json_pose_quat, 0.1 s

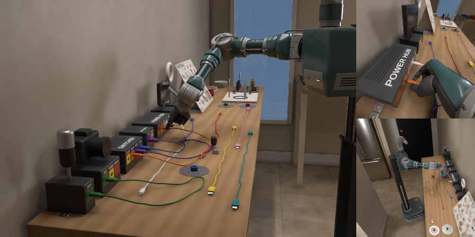R 566 -333 54, 49 -20 -85, -39 -92 -1, 1, tips 15 36 124, 16 58 125, 7 45 63, -10 43 56, -22 42 50. Base. Camera 708 1235 454, -11 -97 -23, -99 12 -2
{"arm": {"position": [0.566, -0.333, 0.054], "rotation": [0.051, 0.942, -0.192, 0.270], "gripper": 0.001, "thumb": [0.015, 0.036, 0.124], "index": [0.016, 0.058, 0.125], "middle": [0.007, 0.045, 0.063], "ring": [-0.010, 0.043, 0.056], "little": [-0.022, 0.042, 0.050]}, "base": [0.000, 0.000, 0.000]}

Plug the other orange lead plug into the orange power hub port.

{"arm": {"position": [0.568, -0.334, 0.054], "rotation": [0.051, 0.942, -0.192, 0.271], "gripper": 0.000, "thumb": [0.019, 0.051, 0.118], "index": [0.018, 0.043, 0.119]}}
